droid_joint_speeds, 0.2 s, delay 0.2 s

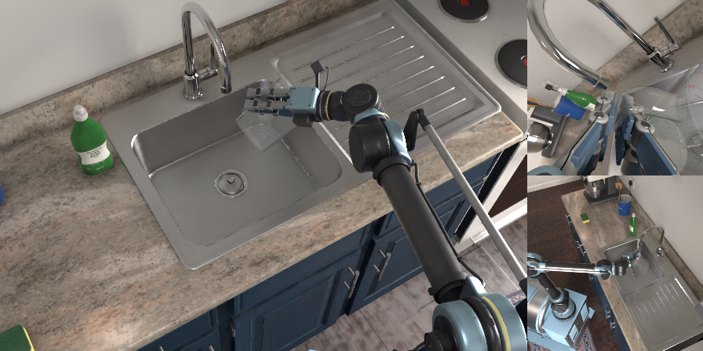R joints -26 -8 103 67 59 -12, 706 436 1122, 12 93 -34, 36 -36 -86, 9. Camera -194 227 2229, 54 11 -84, 24 -97 3

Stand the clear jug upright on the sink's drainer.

[0.19, 0.11, -0.11, -0.48, -0.01, -0.38, 1.00]
